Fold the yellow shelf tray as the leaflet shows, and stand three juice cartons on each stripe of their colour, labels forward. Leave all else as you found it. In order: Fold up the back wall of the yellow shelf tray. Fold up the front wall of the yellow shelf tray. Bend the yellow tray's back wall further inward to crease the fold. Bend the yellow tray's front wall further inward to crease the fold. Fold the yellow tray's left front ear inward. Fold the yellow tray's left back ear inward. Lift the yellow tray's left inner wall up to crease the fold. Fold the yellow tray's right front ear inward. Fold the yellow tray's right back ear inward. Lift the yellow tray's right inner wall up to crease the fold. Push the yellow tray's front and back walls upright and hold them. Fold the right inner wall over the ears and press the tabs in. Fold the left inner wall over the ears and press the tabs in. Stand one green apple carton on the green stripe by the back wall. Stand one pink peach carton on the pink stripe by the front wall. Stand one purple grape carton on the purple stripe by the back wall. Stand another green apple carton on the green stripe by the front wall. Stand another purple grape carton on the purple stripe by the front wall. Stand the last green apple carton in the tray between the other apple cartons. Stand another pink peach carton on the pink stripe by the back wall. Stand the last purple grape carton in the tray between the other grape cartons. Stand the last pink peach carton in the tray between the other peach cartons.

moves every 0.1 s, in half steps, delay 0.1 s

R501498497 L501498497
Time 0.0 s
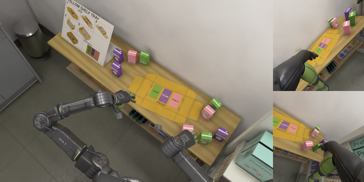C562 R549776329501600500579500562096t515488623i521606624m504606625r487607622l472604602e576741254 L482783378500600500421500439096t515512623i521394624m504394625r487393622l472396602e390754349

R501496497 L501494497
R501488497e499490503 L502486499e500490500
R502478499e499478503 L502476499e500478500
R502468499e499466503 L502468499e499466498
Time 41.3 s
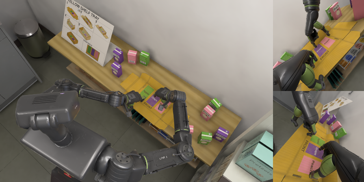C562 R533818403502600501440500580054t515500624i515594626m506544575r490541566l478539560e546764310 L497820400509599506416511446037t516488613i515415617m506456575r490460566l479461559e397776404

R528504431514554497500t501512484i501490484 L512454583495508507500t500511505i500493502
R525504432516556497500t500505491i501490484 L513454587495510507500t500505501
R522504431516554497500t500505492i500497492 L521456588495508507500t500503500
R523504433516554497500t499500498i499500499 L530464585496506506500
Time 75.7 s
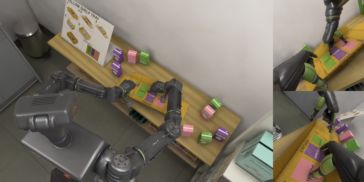C562 R526825417502600501414502551063t514495625i511602624m506545563r490543556l478542551e534760337 L488813418516597519438525426066t513507624i515395624m506457574r490460566l479461559e393767411

Rt501514502i504481504 L476506514
hold
hold
hold
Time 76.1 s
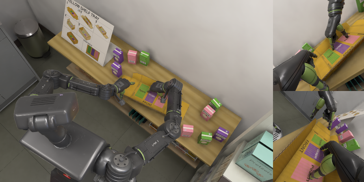C562 R526825417502600501414502551063t514495625i511602624m506545563r490543556l478542551e534760337 L483814421517597519435525428072t515512623i515394624m506457574r490460566l479461559e384766412

Rt501515502i504480504
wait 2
Rt501516503 L511502522498502501500
L523502542496504502500
Rt502517502i505479504 L536498551496506502500
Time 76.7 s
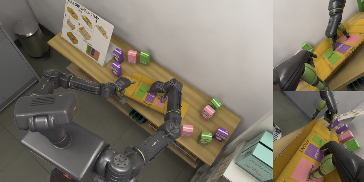C562 R526825417502600501414501551063t514496625i511602624m506545563r490543556l478542551e534760337 L484814424516597518435524428072t515513623i515394624m506457574r490460566l479461559e384765413

Rt502522502i505473504 L546496549497508504500
Rt502524502i505471504 L555494535499510503500e546478507
L564492518500512500500t501497501e553482503
Rt502522502i505473504 L565494497e556494495
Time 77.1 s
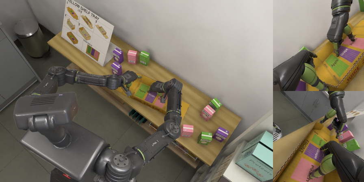C562 R526825417502600501414502551060t514498626i511600625m506545563r490543556l478542551e534760337 L495813432515598515429521433074t515514622i515394624m506457574r490460566l479461559e392761414

Ri504476503 L561498479t501496501e556504486
Rt501516501i504479502 L549506458502494499500e550516480
Rt501513501i504481502 L532512447502488499500e540524476
Rt501511501i504483502 L515514457500488500500
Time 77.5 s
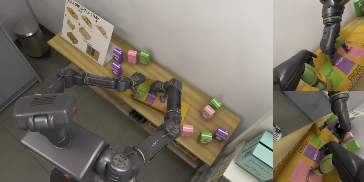C562 R525825417502600501414501551050t514504627i512594626m506545563r490543556l478542551e534760337 L506814426516598515430522432070t514511623i515394624m506457574r490460566l479461559e404762412

Rt501509501i504485502 L502502486
Rt501508501i503486502 L493476528495504504500
Rt501507500 L487452564491512509500t501501499
L469458582489508510500t501502500
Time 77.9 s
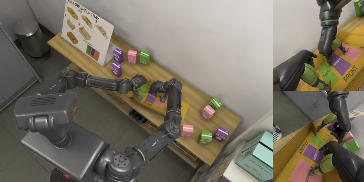C562 R525825417502600501414501551050t515505627i512594627m506545563r490543556l478542551e534760337 L506811426513598513430519431070t515510623i515394624m506457574r490460566l479461559e406762411

Rt501509500i503485501 L450480580489498510500t500502500
L438494579489490510500e463472520
Rt501507501i503487502 L439506572487488511500e472476516
Rt501504500i503491501 L457534550477492522500
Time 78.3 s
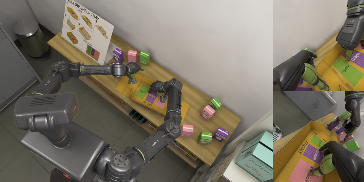C562 R525825417502600501414501551050t515504626i512594626m506545563r490543556l478542551e534760337 L495807443506600505431508428072t515512623i515394624m506457574r490460566l479461559e399754416

Rt501500500i503494501 L478554519468496531500
Rt501499500i503496501 L483536484473498527500
Rt501498500i503498501m500500501 L476506456480500519500
Rt500496499i502499500m500500502r500500501l500499501 L478488442487500511500
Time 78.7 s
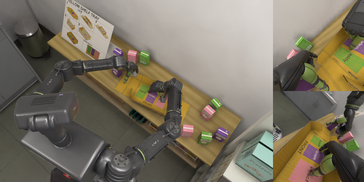C562 R526825417502600501414501551051t515504626i513595626m506545563r490543556l478542551e534760337 L488815444487598486434481428072t515512623i515394624m506457574r490460566l479461559e404752416

Rt500494499i502500500m500500503r500499503l500499502 L492486437493500508500
Rt500493499i502501500m500499504r500499504l501499503 L512490438495500507500i501502501
Rm500499504r500499504l501499503 L533492444494500505500e530494494
Rt500494499i502502500m500499504r500499503l501499503 L551498455494500505500e554494487
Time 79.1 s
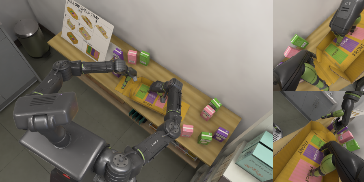C562 R525825417502600501414501551052t515503626i512595626m506544567r490542559l479541553e534760337 L487812431482596480435473429071t515512623i514395624m506457574r490460566l479461559e402752417

Rm500500503r500499503l500499503 L562504472495500504500i502500500e567498478
Rt501493499i503503500 L564508495495502504500i502499500e575498472
Rm500500502r500500502 L562510514495502503500e575494468
Rl500500501 L542510517498500501500
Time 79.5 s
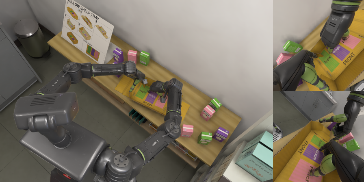C562 R526825417502600501414501551054t515501626i512596626m506544570r490541563l478539557e534760337 L499813427478595477436468430071t515512623i515396624m506457574r490460566l479461559e416751412

L512502512
Rt500497499i502500500 L470482497504496498500i501498499
Ri502499500 L432460484505490496500t499495501i499505501
Rm500500499r500500499l501500499 L411454490506482495500t500489501i499512501
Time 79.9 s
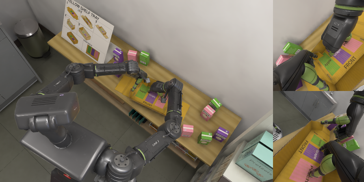C562 R526825417502600501414501551055t515500626i513597625m506543572r490541564l478539557e534760337 L499811427479595477437469429070t515512623i517396624m506457574r490460566l479461559e419750411

L408460503506474495500t500488501i499511500
Rt500497500i502500501 L420480510506460495500t500489498i499507499
L435500514504450498500t500490493i500509489
Rm500500501r500500501l500500501 L448512512503446501500t500488485i500512483e470506503
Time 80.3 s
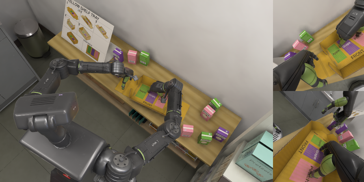C562 R526825417502600501414501551055t515500626i512596626m506543571r490541563l479539557e534760337 L481805428489597478455476414049t515497624i515410625m506457574r490460566l479461559e399749418

Rt501496499 L455516509503446501500t501489485i501510484
Rt501500500i503497501 L457516508502446499500t500495491i500502492
Rt501504500i503494501m500500497r500500497l500501498 L458518509500446500500t500497497i500500501
Rt501503500 L458524509500444500500t500492498i501506500m500500498r500499498l500500498
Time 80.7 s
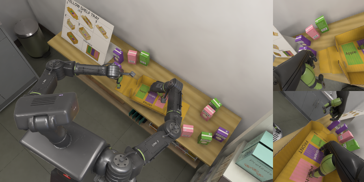C562 R526825417502600501414501551055t515500626i512596626m506543571r490541564l479539557e534760337 L471808430499597477494477403031t516485609i516421608m506457574r490460566l479461559e393752418

Rt501502500i503495501m500500497 L460536509498448501500t500498500i501503499m501500500r499500500l501500500
Rt501500500i503497501m500500497r499501498l500501498 L468560507493462499500t500494499i501507496m500500498r500500498l501500499e488526490
Rt501499500i503498501m500501498l500500499 L477578507488476499500t500503499i500497499m500500501r500500501l500500501
Ri503499501m500501500r500501500 L488570503490488498500
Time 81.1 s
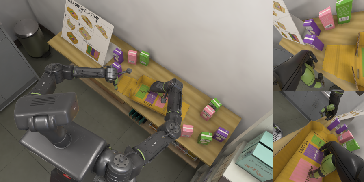C562 R526825417502600501414501551056t515499625i512597626m506543567r490541560l478541555e534760337 L463818432508596475526473407023t516480608i517427607m506457573r490460565l479461558e390757416

Rt501498500i503500501m500500502r500500501l501499501 L502546499
Rt500497500m500500503r500499502l501499502 L512524497
Rm500500503r500499502 L518512491
Rt500499500i502499500r500499502l500500502 L522504489
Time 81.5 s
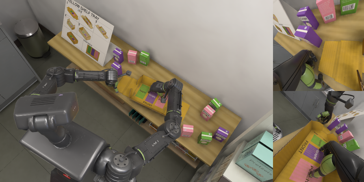C562 R526825417502600501414501551055t515500626i512596626m506544569r490541561l479540556e534760337 L464827431510596472529471409029t516483607i516423607m506457574r490460566l478461559e390762414

Rt501504500i503494501r500500501l500500501 L520504490
Rt501511501i503487502m500500498r500501498l500501498
Rt501512501i503486502m500500497r500500497 L509504496i500500501
Rt501507501i503490502m500500497r500500497
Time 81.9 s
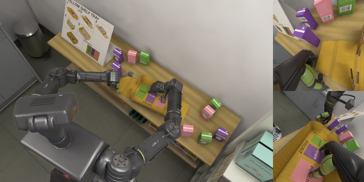C562 R526825417502600501414501551056t514500625i512596626m506544569r490541561l478540556e534760337 L466827430509596473530471409029t516483607i516422607m506457574r490460566l478461559e393763413

Rt501504500i503494501m500500497r500501497l501501498 Li500501501
Rt501501500i503497501m500500497r500501498l500501498
Rt501500500i503498501m500500499l500500499 L507504496496504500500
Rt501499500i503499501m500500501r500500501l500499501 L507504496495504498500
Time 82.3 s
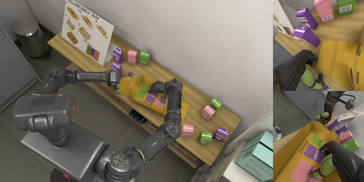C562 R526825417502600501414501551056t514499625i512596626m506544565r490542558l478541553e534760337 L466827430509596473530471409029t516483607i516422607m506457574r490460566l478461559e393763413

Rt501498500i503500500m500500503r500500502l501499502 L508500498492502497500i500502501
Rt501497500m500500503r500499503l501499503 L508494498489502496500
Ri503501500m500500503r500499503 L512488497489502496500
Rm500500503r500499503l500499502 L513482496489502496500
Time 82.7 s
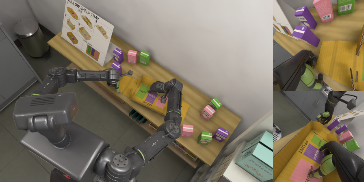C562 R526825417502600501414501551056t514499625i512596625m506544568r490541561l479540555e534760337 L466826430510594468530466411030t516483607i515420609m506457574r490460566l478461559e393763413

Rt501497499 L517476494i501505499
Rm500500502r500500502l500500501 L521472492496504495500i501507498
Ri503502500l500500501 L528466489496504495500
L533464486494504496500i502509498e519482506
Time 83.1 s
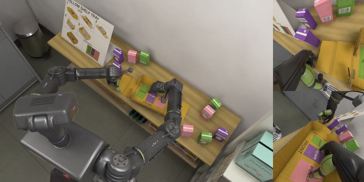C562 R526825417501600501414500551056t514499625i512596626m506544571r490540563l479539557e534760337 L467822429512593464530462412031t516483607i515418609m506457574r490460566l478461559e393761414

Rt501497500m500500501 L540466482494504496500i502510498
L545472478494504496500i502510498
L542478477494504496500i501509499
L536486478
